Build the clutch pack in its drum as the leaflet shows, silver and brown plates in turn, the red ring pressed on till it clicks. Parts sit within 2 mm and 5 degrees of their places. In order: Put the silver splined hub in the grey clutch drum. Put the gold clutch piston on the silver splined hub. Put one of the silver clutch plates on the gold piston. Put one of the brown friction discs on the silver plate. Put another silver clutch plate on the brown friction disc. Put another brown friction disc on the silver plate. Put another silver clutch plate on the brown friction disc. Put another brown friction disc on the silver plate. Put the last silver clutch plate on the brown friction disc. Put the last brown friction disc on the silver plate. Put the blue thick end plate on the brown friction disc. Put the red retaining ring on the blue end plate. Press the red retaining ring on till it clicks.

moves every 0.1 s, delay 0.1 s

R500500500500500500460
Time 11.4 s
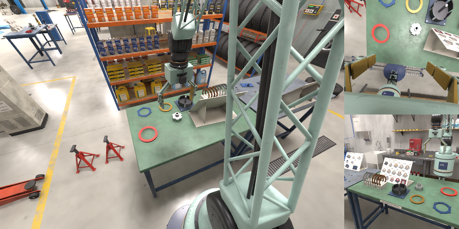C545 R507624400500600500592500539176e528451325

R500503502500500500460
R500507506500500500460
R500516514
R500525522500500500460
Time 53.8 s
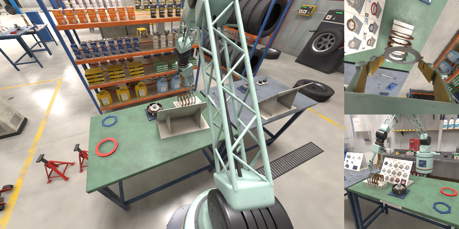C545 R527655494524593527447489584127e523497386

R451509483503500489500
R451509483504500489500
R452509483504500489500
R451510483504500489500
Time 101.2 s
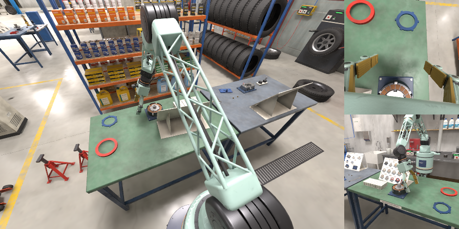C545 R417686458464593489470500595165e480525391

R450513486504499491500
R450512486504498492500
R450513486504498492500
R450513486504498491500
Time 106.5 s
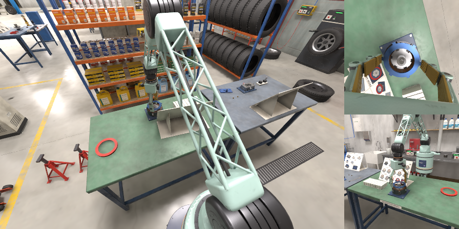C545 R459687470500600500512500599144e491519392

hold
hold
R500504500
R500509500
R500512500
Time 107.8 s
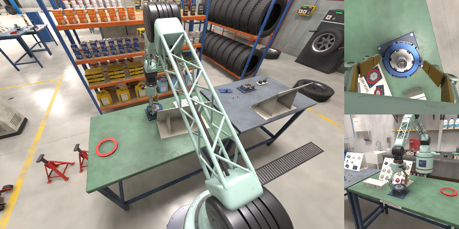C545 R459693470500600500513500599156e490523394

hold
R500494500
R499486500500500500519
R496474496
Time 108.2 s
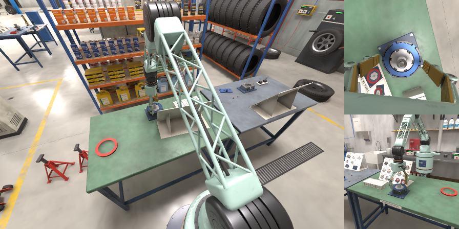C545 R459690470500600500513500599156e490521393

R492469490
R481478478
R471494467
R466506462
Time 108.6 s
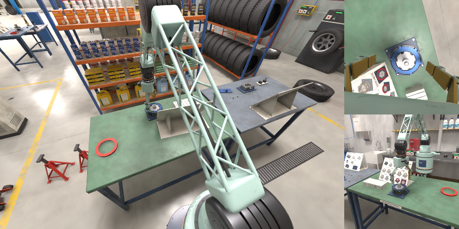C545 R451681461500600500513500599175e487512386

R466508461
R467509461
R466510461
R467509461
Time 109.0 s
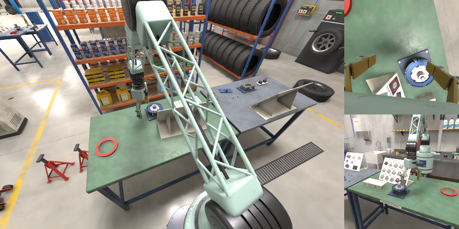C545 R436685444500600501513499599175e475510378

R467509462
R467509462
R466509461
R466509461
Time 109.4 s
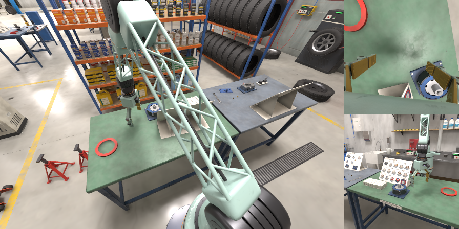C545 R422689427501600501513499599175e464509370

R466509462
R467509461
R467509461
R466509462
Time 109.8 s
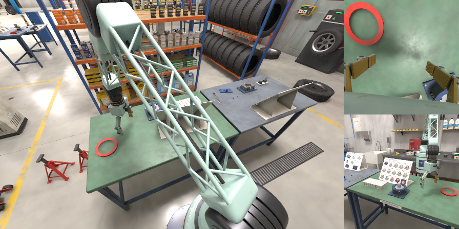C545 R407693410501600501513499599175e452510361

R467509462
R467509461
R467510461
R467511462500499501500
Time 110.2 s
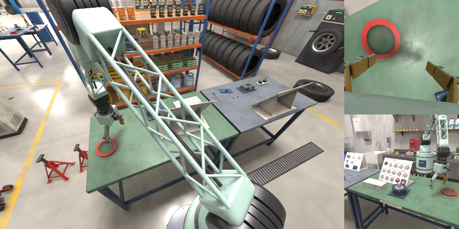C545 R393697393501600501513499599175e440513351

R468511464
R472513469
R478514475
R486512483
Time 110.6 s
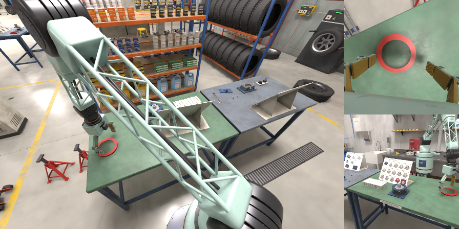C545 R381703379501600501513499599175e430517343

R492507490
R496503497
hold
hold
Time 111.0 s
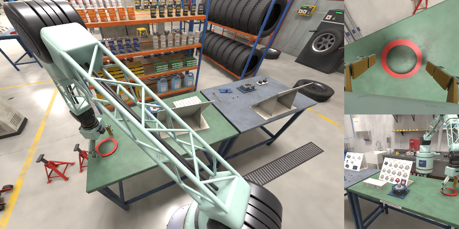C545 R379705376500600501512499599175e428519342

hold
R500504500
R500509500
R500510500
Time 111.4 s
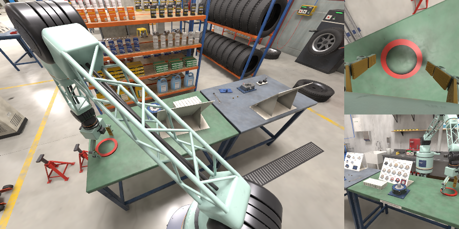C545 R379707376500600501513499599175e428520342

R500508500500500500469
R500505500
R500503500
hold
